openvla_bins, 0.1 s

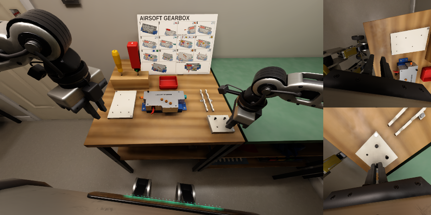R 267 66 452, 0 62 79, 48 -69 54, 8. L -191 13 352, 0 62 79, 37 -73 57, 19. Base. Head 6 52. Camera 437, 0 -62 -79

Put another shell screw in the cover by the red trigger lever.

122 117 117 128 128 128 0 128 128 128 128 128 128 45 128 128 128 128 128
